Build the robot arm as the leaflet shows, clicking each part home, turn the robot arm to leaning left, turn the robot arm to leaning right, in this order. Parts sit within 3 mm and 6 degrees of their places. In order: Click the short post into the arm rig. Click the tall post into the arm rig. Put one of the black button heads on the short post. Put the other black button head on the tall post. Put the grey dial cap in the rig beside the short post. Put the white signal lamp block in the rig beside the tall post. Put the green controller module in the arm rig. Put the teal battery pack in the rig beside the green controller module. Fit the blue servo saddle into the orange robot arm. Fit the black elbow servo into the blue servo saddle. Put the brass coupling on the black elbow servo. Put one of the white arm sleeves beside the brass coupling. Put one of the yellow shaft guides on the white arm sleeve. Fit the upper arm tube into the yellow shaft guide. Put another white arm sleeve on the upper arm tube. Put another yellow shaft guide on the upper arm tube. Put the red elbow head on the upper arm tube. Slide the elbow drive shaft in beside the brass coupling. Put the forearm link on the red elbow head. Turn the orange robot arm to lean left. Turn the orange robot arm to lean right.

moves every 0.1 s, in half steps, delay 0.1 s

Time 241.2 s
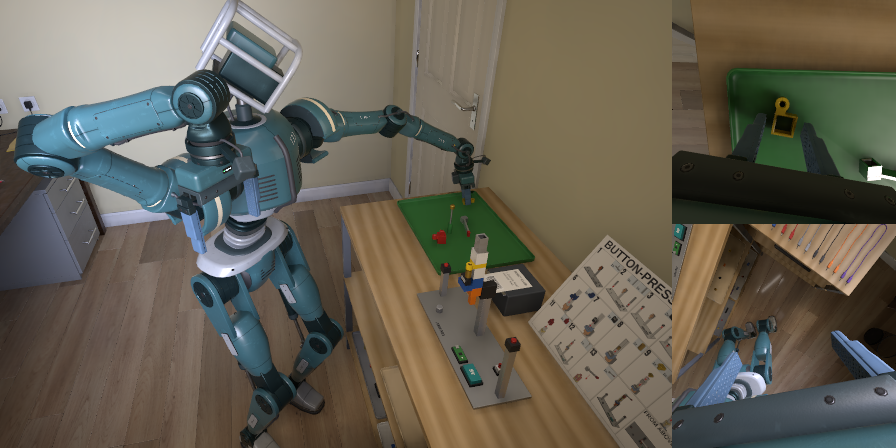C534 R456604400500600500443500418110e386571418 L620727618518598500498500400044e545640602

hold
hold
L500500502502500500460
L500500500500500500460
L500500498500500500461
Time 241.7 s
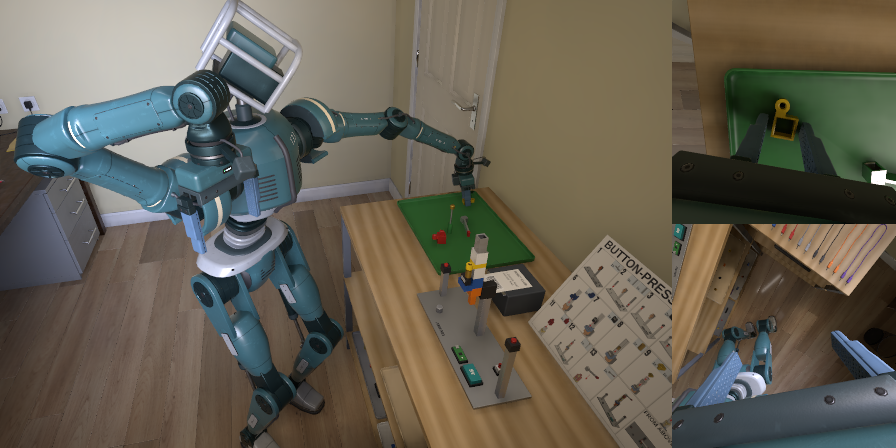C534 R456604400500600500443500418110e386571418 L620727618518598500498501400035e545640602

hold
hold
hold
L500496500
L500480500
L500462502
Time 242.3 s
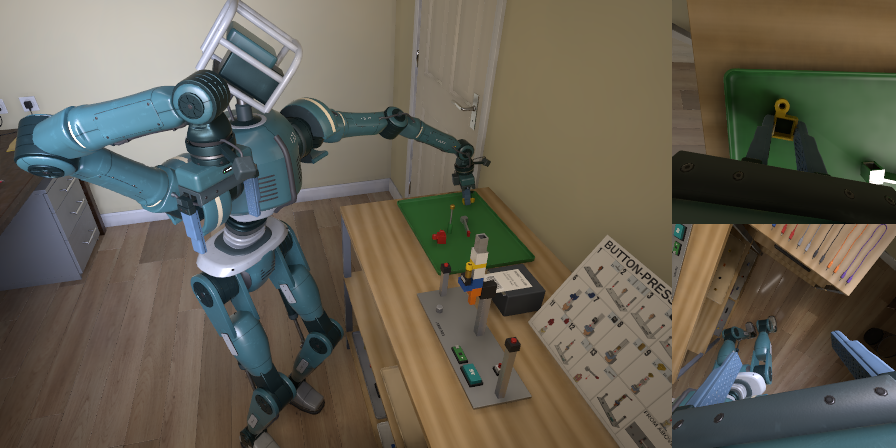C534 R456604400500600500443500418110e386571418 L620725618518598500498501400026e544639603

L502452502
L500454500
L500472500
hold
hold
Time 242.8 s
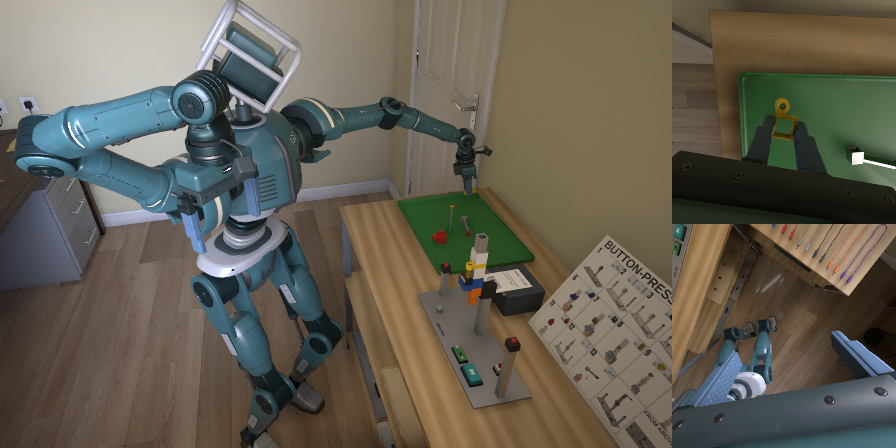C534 R456604400500600500443500418110e386571418 L620717618518598500498501400026e542633607

L500500500
hold
R500494500e500494500 L500500500e500496498
R500484500e500484500 Le503492492
R500476500e500474500 Le506488489
R500472500e500472500 Le506488487
R500474500e500472500 Le507490485
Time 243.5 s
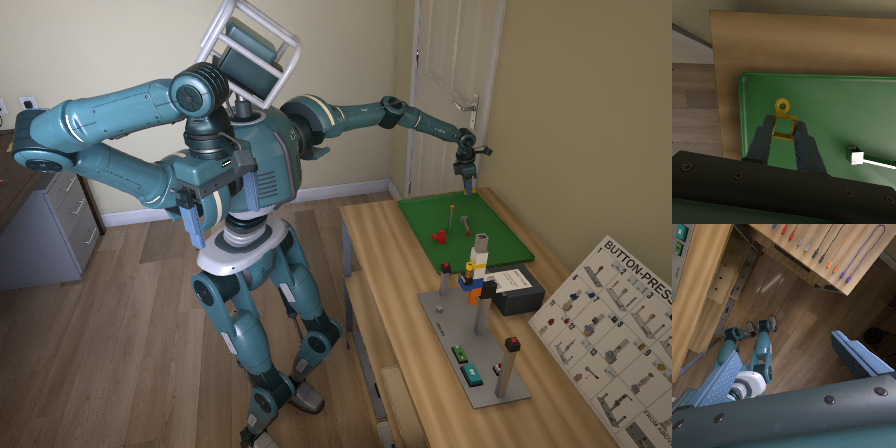C534 R456600400500600500443500418110e386567418 L620717618518598500498501400026e543632606

R500480500e500478500 Le506492489
R500488500e500488500 L500500500
hold
hold
L498498498
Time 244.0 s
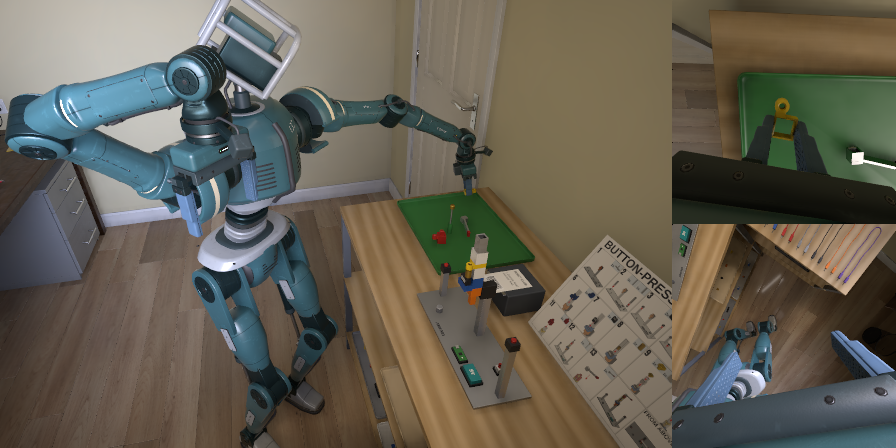C534 R456596400500600500443500418110e386563418 L620717618518598500498501400026e544630603

L497484485500508500500
L493468470500518498500
L486454455500528500500
L483444446500534500500
L482438440500536500500
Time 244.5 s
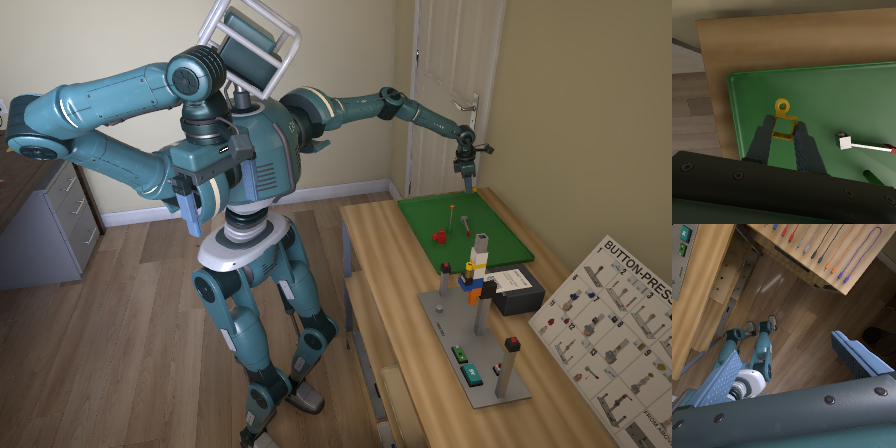C534 R456596400500600500443500418110e386563418 L618711612518598499486501401026e541624609

L483438438500536500500
L482440440500536500500
L482440440500536502500
L482440440500536502500
L481438438500536500500
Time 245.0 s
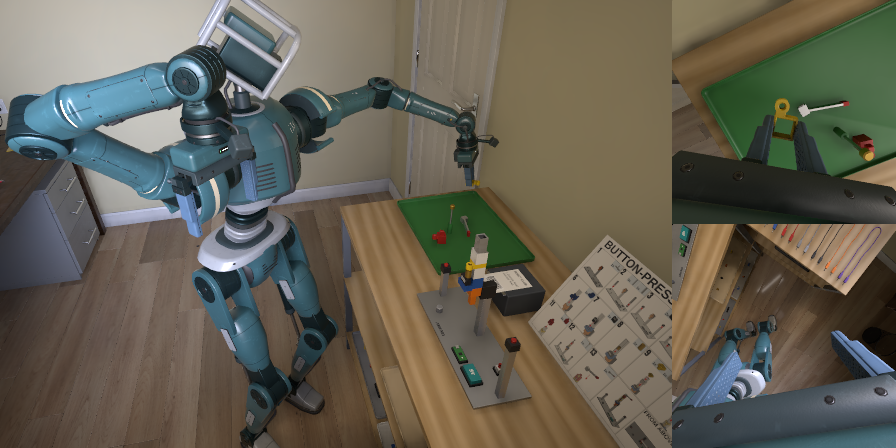C534 R456596400500600500443500418110e386563418 L613694596517598493453502412026e534619616

L481438438500536500500
L482440440500536502500
L483440438500536502500
L483440438498538500500
L482440440500536500500
